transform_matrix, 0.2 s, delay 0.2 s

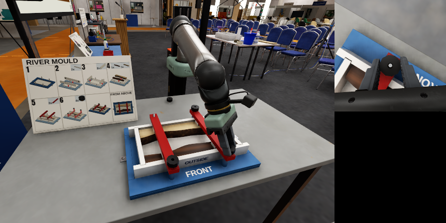R 803 -164 98, 37 26 -89, 58 -81 0, 32. Base. Camera 1081 -446 437, -81 24 -53, 27 96 3
matrix: 0.723 0.582 0.371 0.803 0.520 -0.813 0.261 -0.164 0.454 0.004 -0.891 0.098; gripper: 0.032
base: 0.000 0.000 0.000

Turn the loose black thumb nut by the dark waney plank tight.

matrix: 0.883 -0.149 0.446 0.802 -0.133 -0.989 -0.068 -0.162 0.451 0.000 -0.893 0.095; gripper: 0.000
